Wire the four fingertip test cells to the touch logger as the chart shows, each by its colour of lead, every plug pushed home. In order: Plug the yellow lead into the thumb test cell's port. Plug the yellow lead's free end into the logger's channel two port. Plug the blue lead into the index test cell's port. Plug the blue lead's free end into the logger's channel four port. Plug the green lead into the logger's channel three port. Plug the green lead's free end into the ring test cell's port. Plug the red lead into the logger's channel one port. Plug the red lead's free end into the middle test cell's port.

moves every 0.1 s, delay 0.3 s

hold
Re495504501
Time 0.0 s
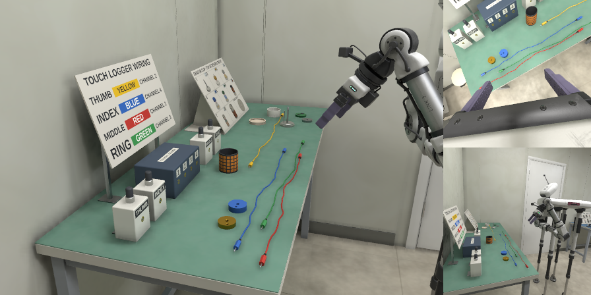C520 R567569496452581532559503581110e637596450

Re488507503
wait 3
B502499504
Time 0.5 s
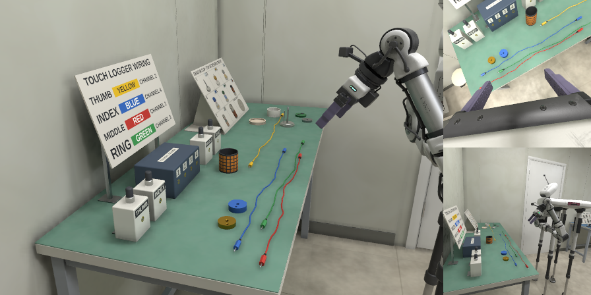C520 R567569496452581532559503581110e634598451

B508497516
B516495534
B524493548
B527492555
B526492553
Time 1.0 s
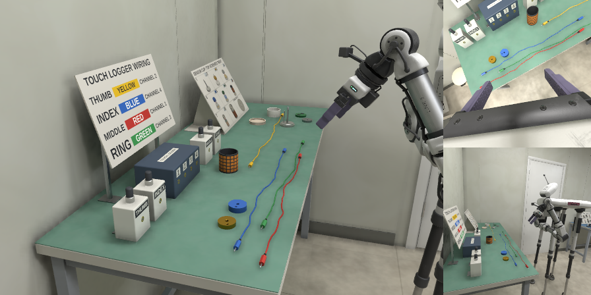C520 R566568494451581531556503583110e635598450

B521494543
B513496526
hold
hold
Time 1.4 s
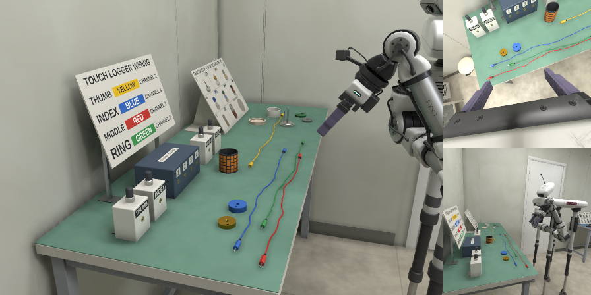C520 R561569480446581522541503591110e636598448

hold
hold
hold
hold
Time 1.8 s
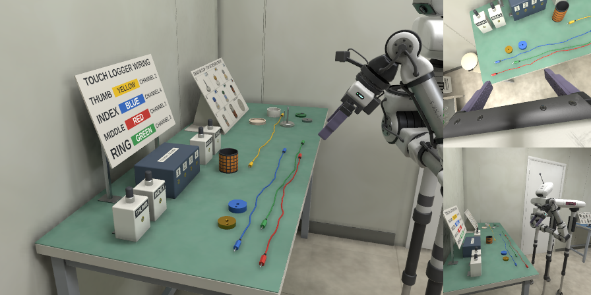C520 R561569478446581521540503592110e637598448

hold
R498500502501501500500
R496500507502502500500
R492500513503503500500e494497500
R489499519505504500500e495498499
R487498525507506500500e491497499
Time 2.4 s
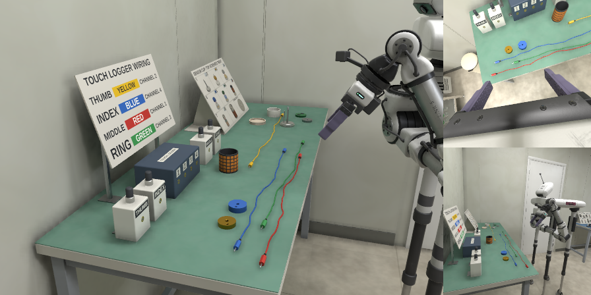C520 R560569479446581522540502591110e636598448

R485498531509507500500e486497500
R483497538511508500500e484497500
R483497544513509499500e483498500
R484495549516510497500e479496501
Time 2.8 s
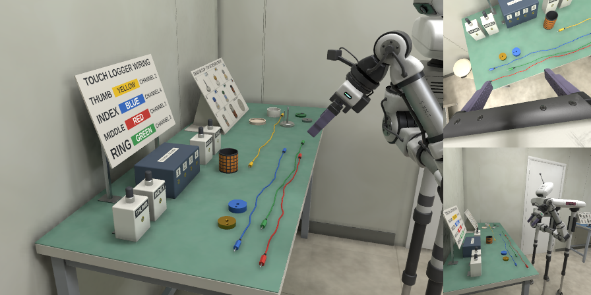C520 R555568488448579533547494588110e631597448

R485493554518511496500e477495502
R488491559519511494500e474494503
R491489564521511491500e471495504
R493486566523511489500e471494505
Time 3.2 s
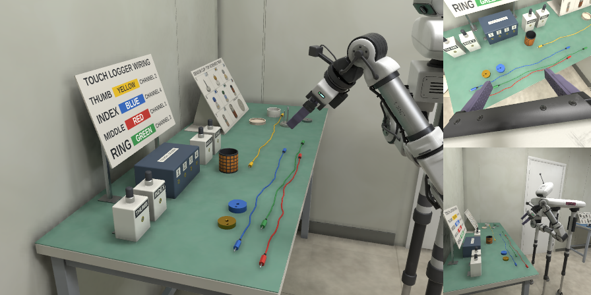C520 R549566508457571556558474577110e623595449

R495484567525510486500e469496507
R498480567526509482500e469495508
R499478567526508477500e466492511
R498476565525507473500e464494513
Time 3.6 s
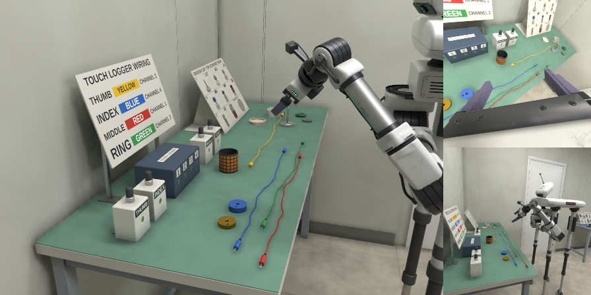C520 R545561536478554581562444554110e610592451

R495475563525506470500e464493515
R491476562524505466500e464492517
R486479560521503462500e462493520
R480484559518501458500e462494522
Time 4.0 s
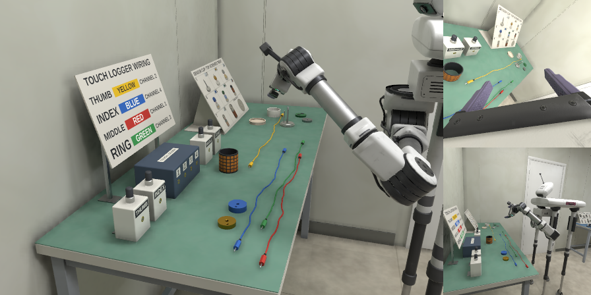C520 R545551565504524597539410521110e594588456

R474492558516499454500
R470501557513497452500
R469510552510496451500
R474513540508496454500
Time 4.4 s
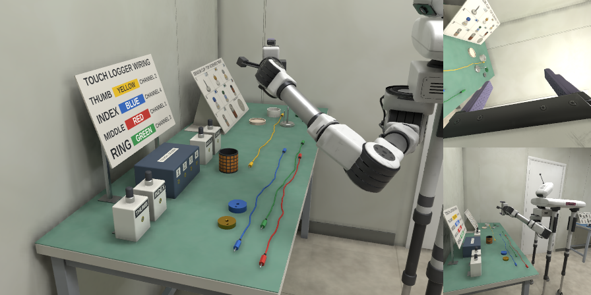C520 R537543594510487599471405490110e578585467

R482512524508496460500
R489510511507497465500
R493510504506498468500
R495512502505499468500e502500497
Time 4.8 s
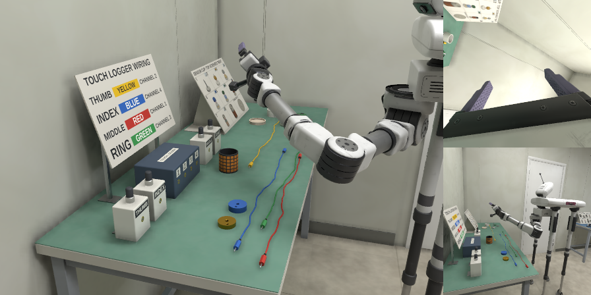C520 R527547611494475597423440480110e568588476

R493517500503499465500
R485525494500497458500e507486492
R475534484498492448500
R469539473497487442500
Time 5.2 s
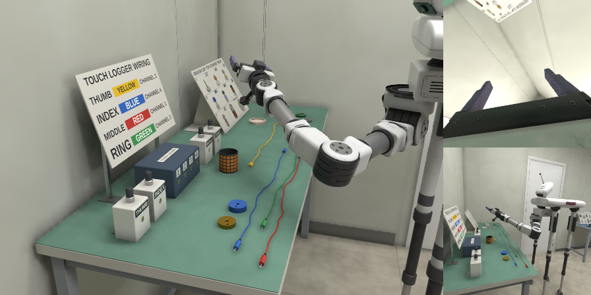C520 R524552614478475594404487474110e568588475

R471537464498483443500e515484488
R476535459499480447500e514491489
R483535457501477450500e517480488
R490533455501474453500e517472491
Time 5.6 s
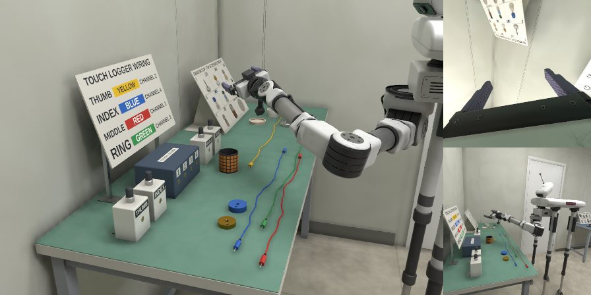C520 R512567605455505589427556460110e575579470

R497533455501472455500e515474494
R503534459500471457500
R508537470497471458500
R512538489492475462500e482475521
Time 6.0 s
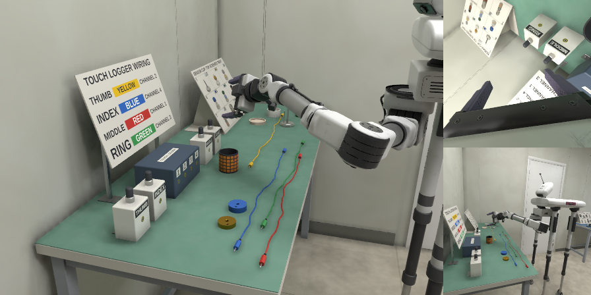C520 R506582586445544571501585448110e582570465

R512535508487483471500e468480533
R511529518485490479500e464483539
R512523520485493484500e467485540
R513518518485493487500e471487540
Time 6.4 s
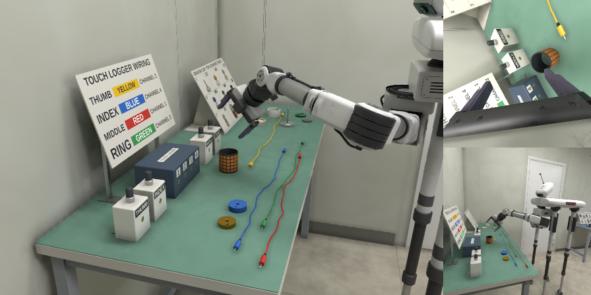C520 R510599577461582542569556455110e576561473

R513513516485493489500e475488540
R513509515485493491500e479488539
R513506513486493492500e482489538
R513502511486494494500e485490535
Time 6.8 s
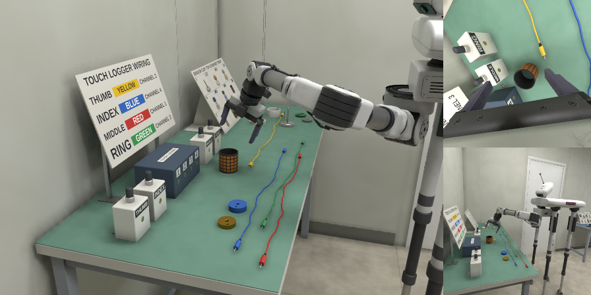C520 R516608585476596517584529454110e563555490

R512500510487494496500e488490534
R512498510488494497500e491491532
R511497509489495498500e493492529
R510495508490496498500e494493527
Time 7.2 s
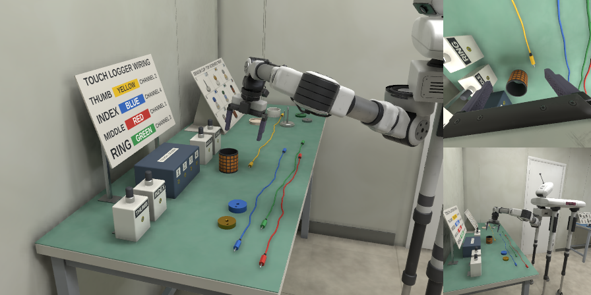C520 R521609589484599497589513457110e557550506

R510495507491496499500e496494525
R509495506491496500500e497494522
R507494505492497500500e498495519
R506494505494497500500
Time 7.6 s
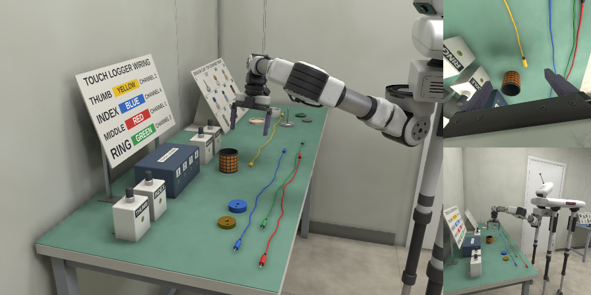C520 R525607593488597480593504463110e554547518

R506496504495498500500
R504497503496498500500
R503498502
R502498502499500501500
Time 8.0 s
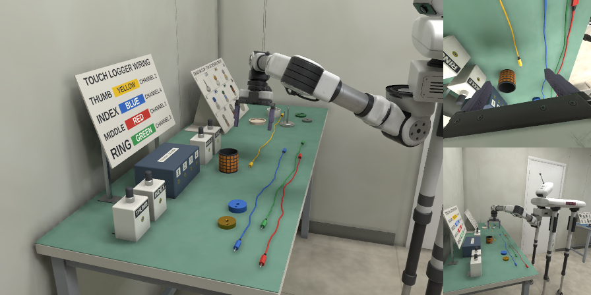C520 R529605595489595469595501467110e554545525

hold
R500500500500500500500
hold
hold
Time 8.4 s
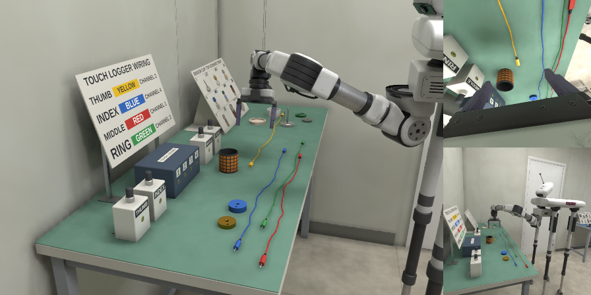C520 R530604596488593466595500468110e554544527

R499508497500500500460
R498517494500500500460
R497525491500500500460
R497530489500500500460
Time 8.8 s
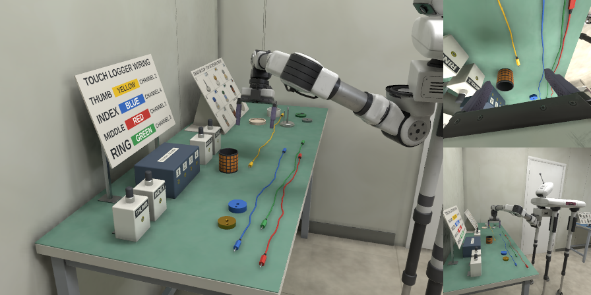C520 R530605596489593466595500468110e554545526

R498531488500500500460
R497528489500500500460
R497522492500500500466e498508495
R498515495e499504498
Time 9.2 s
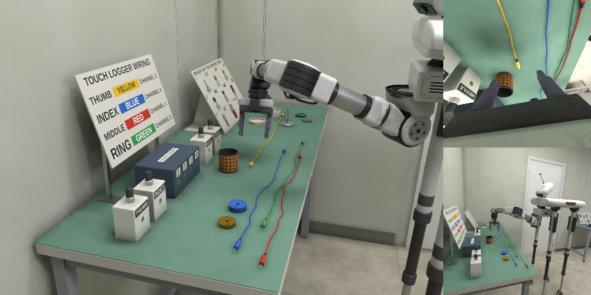C520 R529616592489593466595500468066e551551522

R500508497
hold
hold
hold
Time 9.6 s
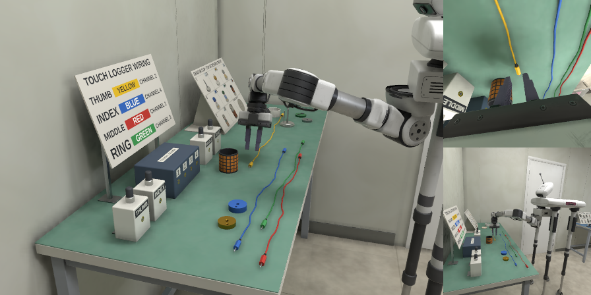C520 R528625589489593466595500469025e551554521

R499506497500499500500
R498514494
R498519492
R498520492500499500500
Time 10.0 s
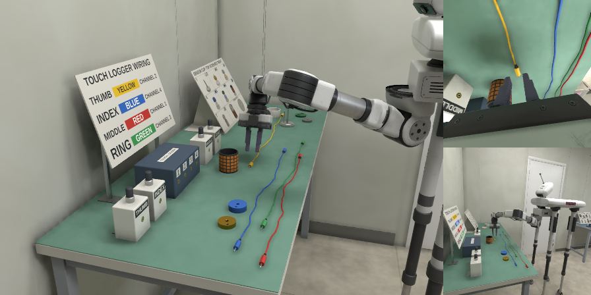C520 R527627588489593466595500469025e551554520

R499516494
R500511496
R500506498
R499503499
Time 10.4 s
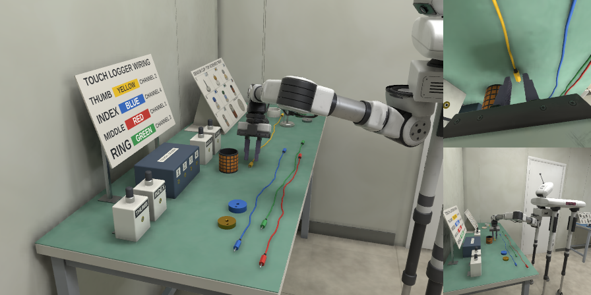C520 R527634585489593466595500470025e550559518

hold
R500501500
hold
hold
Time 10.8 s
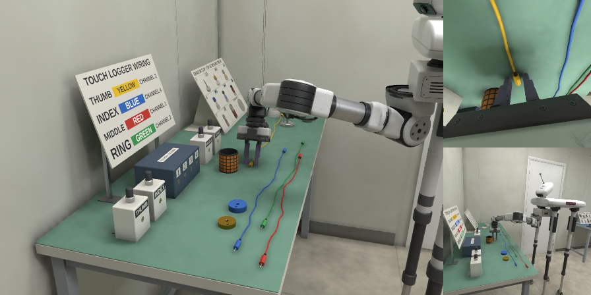C520 R526636584489593466595500470025e550560517

R500500500500500500475
hold
hold
hold
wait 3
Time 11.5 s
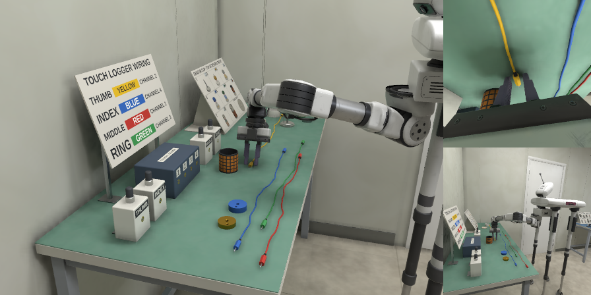C520 R527636584489593466595500470017e549560517

hold
R500493500500501500500e502493501
R500486500500502500500
R499481499500506500500
R498478497500510500500
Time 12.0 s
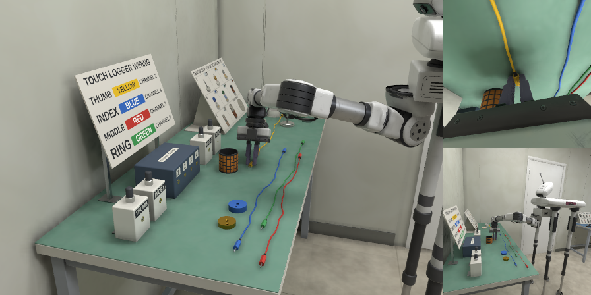C520 R527636584489593466595500470012e550559517

R497476495499512500500
R495475493499514500500
R494476489500514500500
R493479487500514500500e508496481
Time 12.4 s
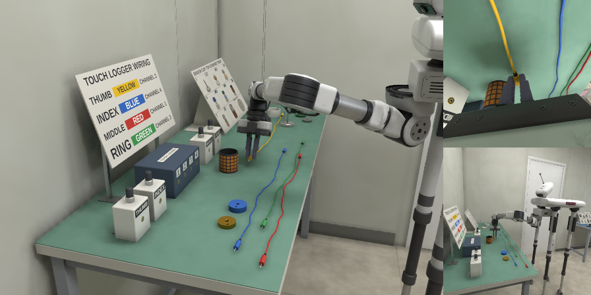C520 R526627583485593467592500460012e552554515

R493483488500512500500e505505482
R495488490500509499500e503507486
R497493494e503501492
Re501499498
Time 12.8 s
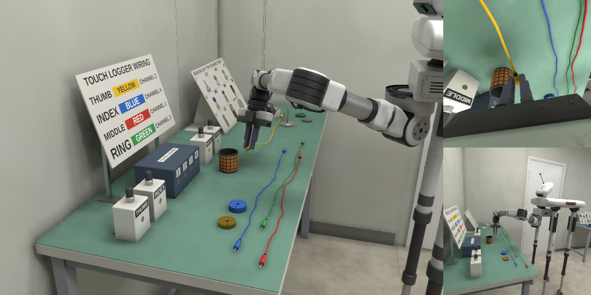C520 R523617579479593471581500441012e555552507

hold
hold
hold
R495495490500504500500
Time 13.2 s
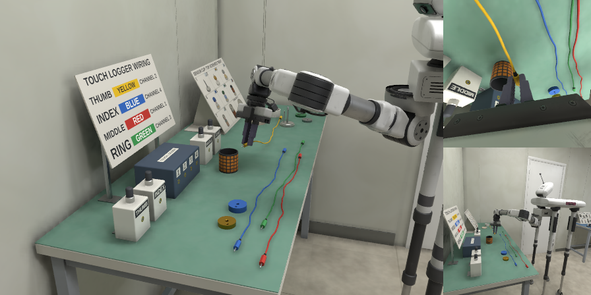C520 R522614577478593472578500437012e556553505

R490490479500507500500
R485487467500510500500
R482487460500513500500e521498465
R479490456500514500500e524500463
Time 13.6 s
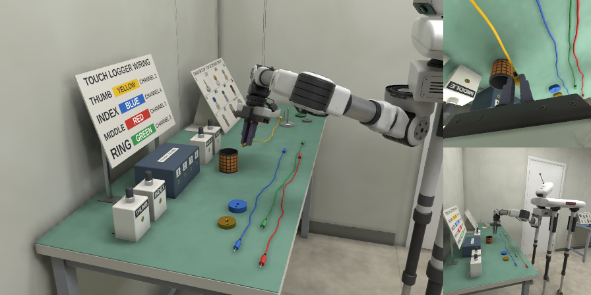C520 R519611571476594474573500431012e558553501

R479494454499514500500e524505465
R478498454499513501500e523509467
R479500454500513501500e523511469
R479500454500514500500e523512471
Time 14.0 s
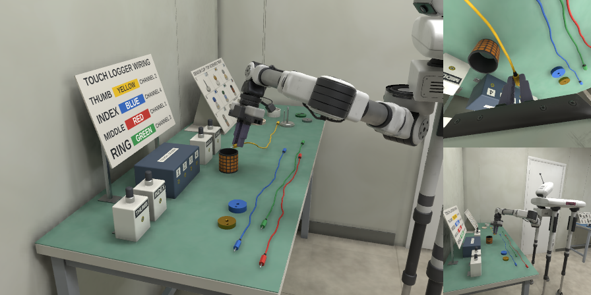C520 R510608552471593479557499418012e568554485

R479500454500514500500e522512475
R479501454500514500500e520513478
R479501454500514500500e518513481
R479501454500514500500e516513484
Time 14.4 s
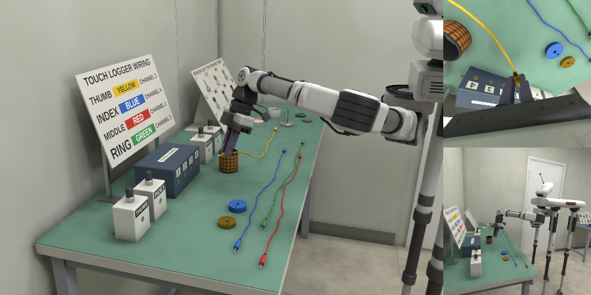C520 R500608532467593486539500408012e577559472

R479501454499514500500e513513487
R479501454499514500500e511513489
R480500454500513500500e508511492
R480500455500513501500e505512494
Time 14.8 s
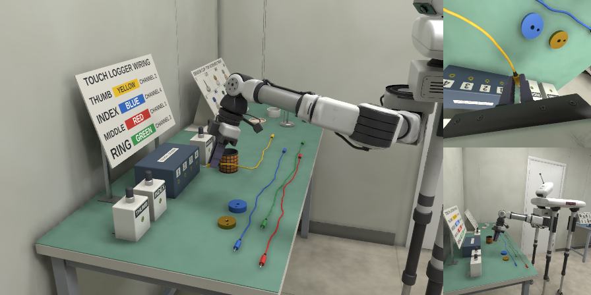C520 R492608514466594493521500402012e584565465

R480501455499514501500e502513496
R479503455500514500500e496511500
R477506457500514500500e493512503
R476513460499514501500e487514506
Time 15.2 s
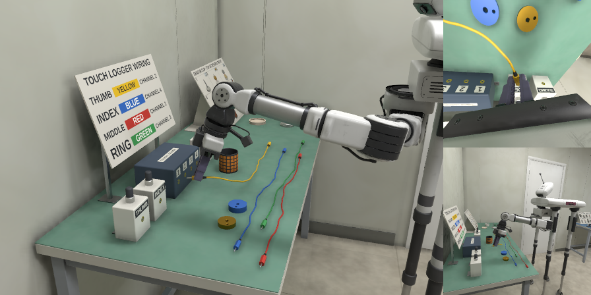C520 R482608494464593500500500400012e587570462

R475521465499514501500e483515509
R475528473499512500500
R477530482499510500500
R482526489
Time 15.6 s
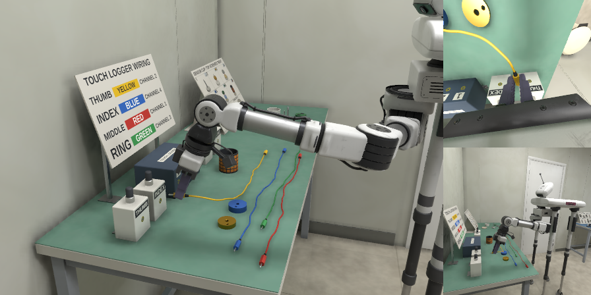C520 R470615475465593509477500403012e581576465

R488519494
R494510498
hold
R499499501500501500500
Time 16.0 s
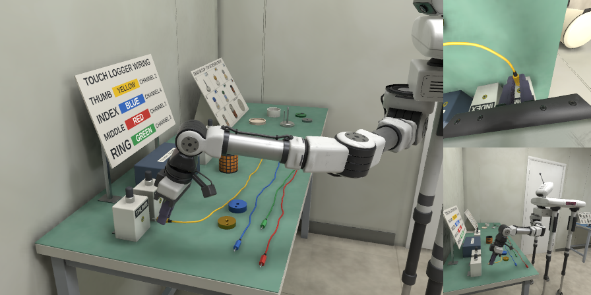C520 R464625471466594510470500405012e573582471

hold
hold
R500500500
hold
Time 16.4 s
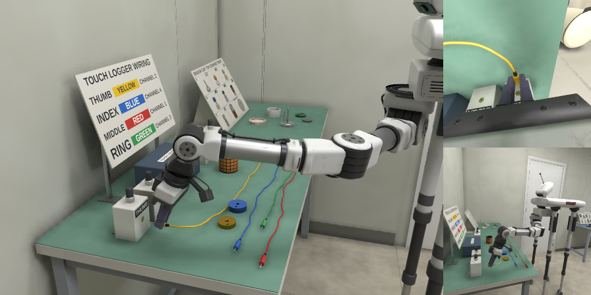C520 R463626471466593510470500405012e573582471

hold
R499500503
R497500505
R494500506
R494500506
R494500505
R493500504
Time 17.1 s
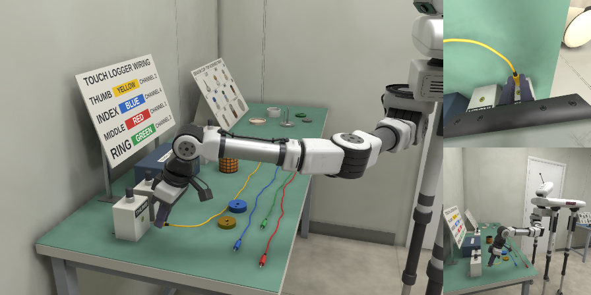C520 R462626472466594511470500405012e571582472

R493500503
R494500502
R493500502
R493500502
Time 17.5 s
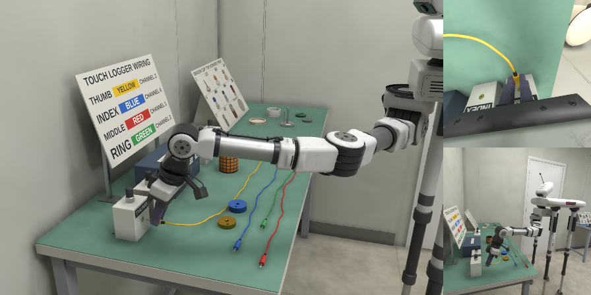C520 R459626475466594511470500405012e568582475

R492500503
R491501503
R491501503
R490501503
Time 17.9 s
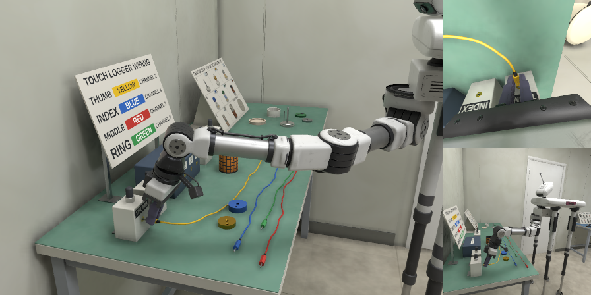C520 R457626475466594511470500405012e565582479

R491501503
hold
hold
R499501501
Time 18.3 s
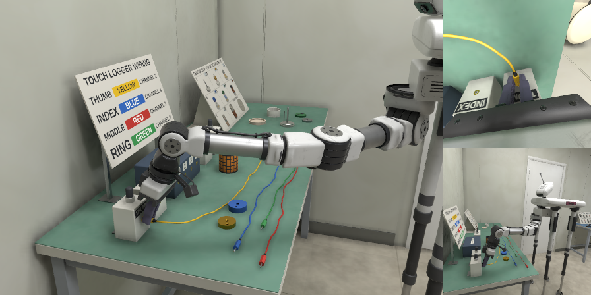C520 R455626476468594511470500405012e562581482

R503501499
R504501499
hold
hold
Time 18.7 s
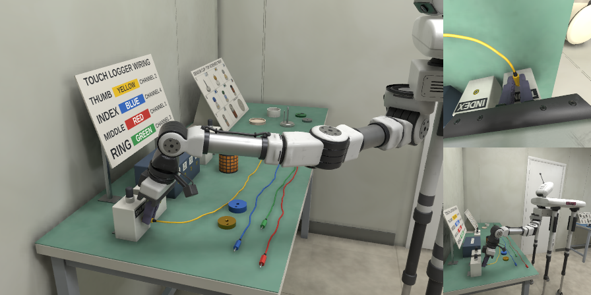C520 R455626476466594510470500405012e564582480

R503501500500500499514
hold
hold
hold
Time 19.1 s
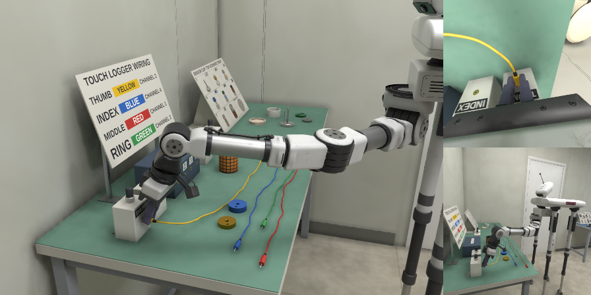C520 R455626476465593510470499405012e565582479

hold
R500500500
hold
hold
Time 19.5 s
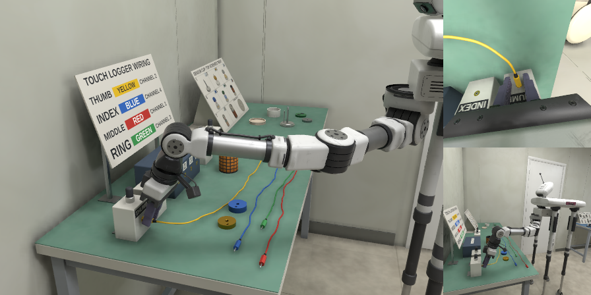C520 R455626476466593510470499405026e565582479

R505488499500501500500e503491496
R510476500500503500500e507486492
R518466507500508500500e515484486
R525464518501513500500
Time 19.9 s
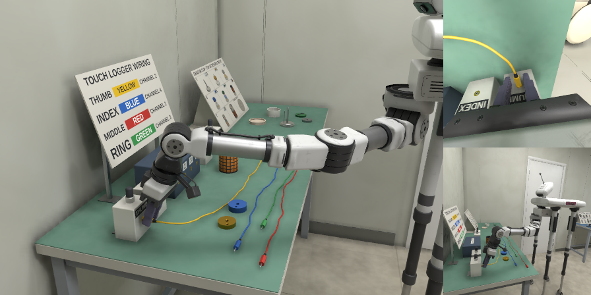C520 R457623476466593511469499405026e566581478

R529473529501516499500
R529484539500516499500
R528493546500516499500e516499487
R528498548500516499500e515501489
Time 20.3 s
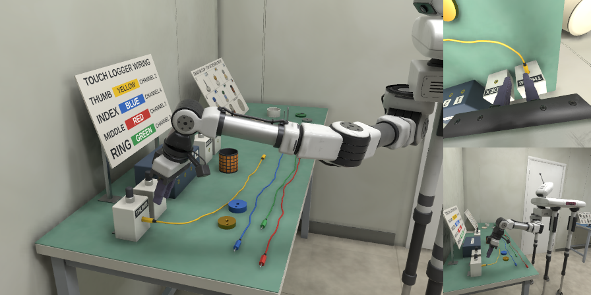C520 R466610483468593516454500411026e573575471

R528500548501516500500e511503491
R527501548501516499500e506505495
R527501549500516499500e504505497
R527501549500517499500e501503499
